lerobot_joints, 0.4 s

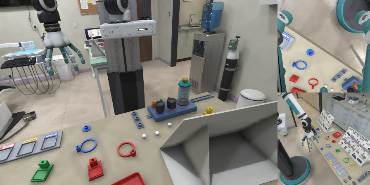R joints 41 21 126 0 33 -126, 374 -273 1128, 0 0 -100, 8 100 0, 153, tips 0 -85 147, 80 -26 147, 50 68 147, -50 68 147, -80 -26 147. Torso joints 914. Base. Camera 1064 8 1319, -87 7 -48, 12 99 -7
{"j1.pos": 40.9, "j2.pos": 20.7, "j3.pos": 126.1, "j4.pos": -0.2, "j5.pos": 33.3, "j6.pos": -126.1, "grip.pos": 97, "thumb_x.pos": 0.0, "thumb_y.pos": -84.5, "thumb_z.pos": 146.9, "index_x.pos": 79.9, "index_y.pos": -25.8, "index_z.pos": 147.0, "middle_x.pos": 49.6, "middle_y.pos": 68.0, "middle_z.pos": 147.0, "ring_x.pos": -49.6, "ring_y.pos": 68.0, "ring_z.pos": 147.0, "little_x.pos": -79.9, "little_y.pos": -25.9, "little_z.pos": 147.0, "t1.pos": 913.6, "forward.pos": 0.0, "left.pos": 0.0, "turn_left.pos": 0.0}

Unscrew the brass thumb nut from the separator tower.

{"j1.pos": 26.3, "j2.pos": 13.8, "j3.pos": 137.2, "j4.pos": 0.1, "j5.pos": 29.3, "j6.pos": -104.3, "grip.pos": 78, "thumb_x.pos": 0.0, "thumb_y.pos": -71.5, "thumb_z.pos": 147.0, "index_x.pos": 63.8, "index_y.pos": -20.8, "index_z.pos": 147.0, "middle_x.pos": 39.6, "middle_y.pos": 54.5, "middle_z.pos": 147.1, "ring_x.pos": -39.6, "ring_y.pos": 54.5, "ring_z.pos": 147.1, "little_x.pos": -63.8, "little_y.pos": -20.9, "little_z.pos": 147.0, "t1.pos": 913.6, "forward.pos": 0.0, "left.pos": 0.0, "turn_left.pos": 0.0}
